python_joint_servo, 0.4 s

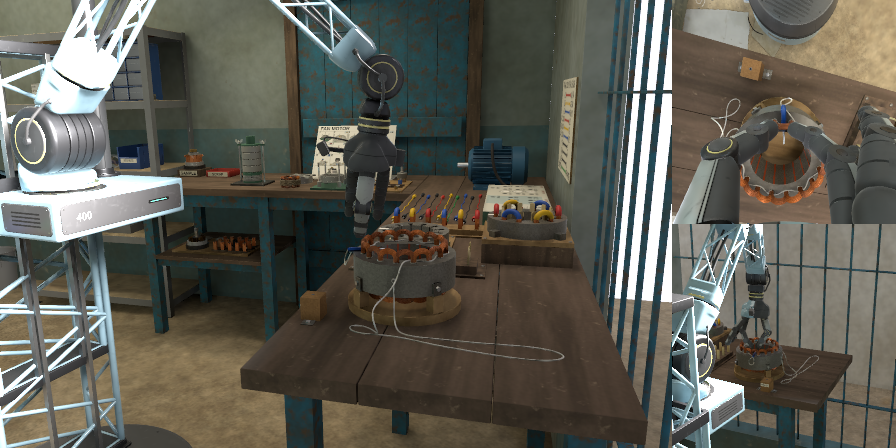R joints 0 35 21 102 -13 54 -84, 662 189 167, -14 -3 -99, -34 94 2, 12, tips 0 -20 176, 30 103 173, 0 15 178, -30 104 172. Torso joints 498. Base. Camera 1075 -780 406, -42 88 -22, 90 43 -3
arm.servo_j([0.006, 0.603, 0.374, 1.773, -0.220, 0.951, -1.458])
arm.gripper.move(0.012)
arm.move_thumb(0.000, -0.020, 0.176)
arm.move_index(0.030, 0.103, 0.173)
arm.move_middle(0.000, 0.015, 0.178)
arm.move_ring(-0.030, 0.104, 0.172)
torso.move(0.498)
base.move(0.000, 0.000, 0.000)

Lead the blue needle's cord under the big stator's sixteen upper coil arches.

arm.servo_j([0.042, 0.629, 0.394, 1.786, -0.208, 0.771, -1.487])
arm.gripper.move(0.011)
arm.move_thumb(0.000, -0.018, 0.175)
arm.move_index(0.030, 0.124, 0.158)
arm.move_middle(0.000, 0.016, 0.178)
arm.move_ring(-0.030, 0.123, 0.158)
